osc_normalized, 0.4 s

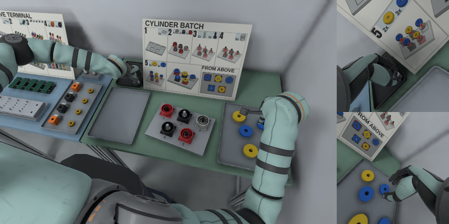R 465 -448 122, 0 0 -100, 99 -16 0, 32, tips 13 17 105, 20 62 106, 6 62 105. L 579 87 27, 0 0 -100, -100 -3 0, 13, tips 13 -27 104, 20 -53 105, 6 -52 105. Base. Camera 74 -296 661, 50 24 -83, 32 -94 -8

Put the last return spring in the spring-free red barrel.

[0.000, 0.000, 0.000, 0.000, 0.000, 0.000, 0.19, 0.000, 0.000, 0.000, 0.000, 0.000, 0.000, 0.000, 0.000, 0.000, -0.116, -0.010, 0.195, 0.000, 0.000, 0.000, 1.00, 0.000, 0.008, -0.001, 0.001, 0.007, -0.006, 0.000, 0.000, 0.000, 0.000, 0.000, 0.000]
